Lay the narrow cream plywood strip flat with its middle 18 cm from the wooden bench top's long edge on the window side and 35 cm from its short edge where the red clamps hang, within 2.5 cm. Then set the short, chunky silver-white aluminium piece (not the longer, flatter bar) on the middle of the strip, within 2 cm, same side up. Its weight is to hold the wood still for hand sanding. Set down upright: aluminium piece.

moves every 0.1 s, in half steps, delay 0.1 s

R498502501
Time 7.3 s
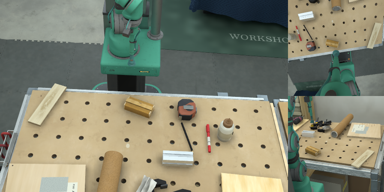C549 R496765525500600500400500503040e484696620

R484508500
R462520500
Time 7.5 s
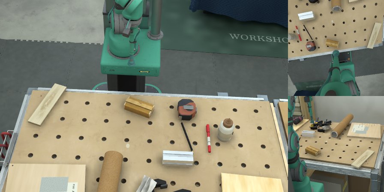C549 R494765525500600500400500503040e484696620

R439532501
R422540502
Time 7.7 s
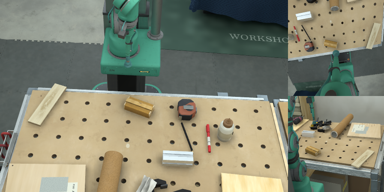C549 R486770525500600500400500503040e483697621

R409544502
R403544501
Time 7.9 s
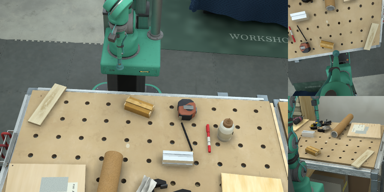C549 R476774525501600500400501503040e482697621

R406546501
R406548501
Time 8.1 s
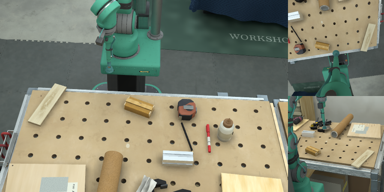C549 R468778525501600500400501503040e481697620

R405546500
R405546500
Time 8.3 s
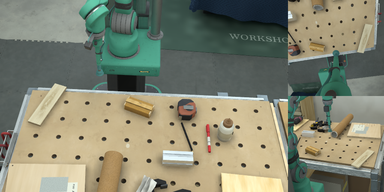C549 R455784525501600500400501503040e480698618

R406546501
R406546501
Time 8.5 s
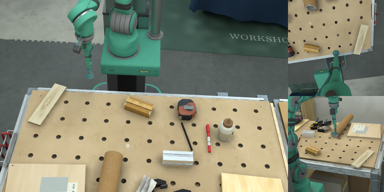C549 R445789525501600500400501503040e478698615

R403546501
R403548501
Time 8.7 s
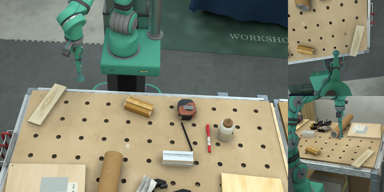C549 R437792525501600500400501503040e475699611

R406546501
R406546501
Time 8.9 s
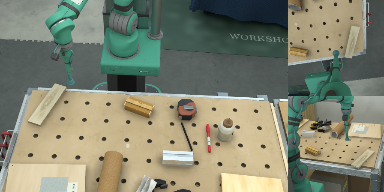C549 R424798525501600500400501503040e471701607

R408548500
R412556502
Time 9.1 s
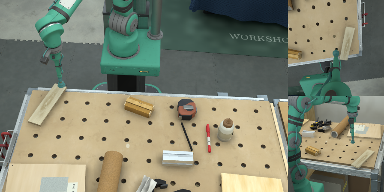C549 R416802525501600500400501503040e466703603

R423566500
R439576501
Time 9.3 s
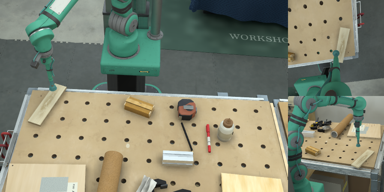C549 R406811525501600500400501503040e461705599

R460574501
R481566502
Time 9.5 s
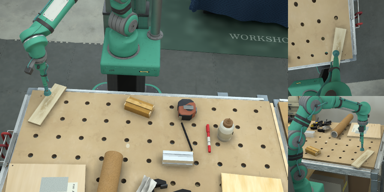C549 R402819525501600501400501503040e457708596

R496542501
R500520500
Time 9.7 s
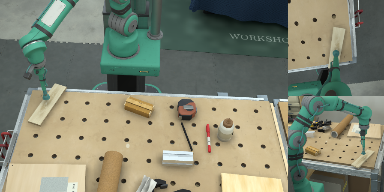C549 R402823525500600500400500503040e456709595

hold
hold
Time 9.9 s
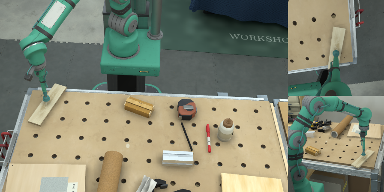C549 R402823525500600500400500503040e456709594

R501502502500500500460
R501514502
R502528499
